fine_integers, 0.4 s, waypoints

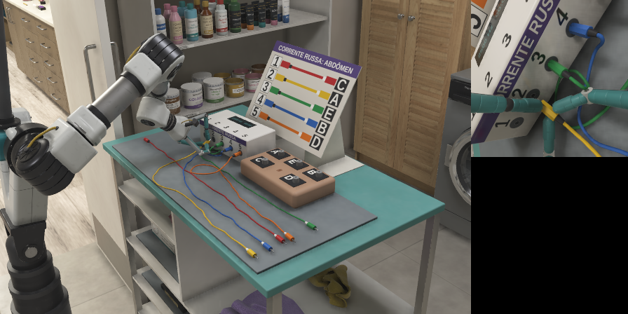R 687 115 28, 76 7 -65, -65 -6 -76, 14, tips 0 -16 166, 10 5 166, -11 6 166. Base. Camera -175 -1384 832, 48 75 -44, 83 -56 -4
68702,11471,2797,-17690,16190,-7471,1366,0,-1609,16607,1009,540,16596,-1079,564,16607,0,0,0

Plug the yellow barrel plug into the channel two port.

69240,11493,2457,-17628,16202,-7536,38,0,-630,16110,-125,-57,15979,40,-3,15991,4,-6,1
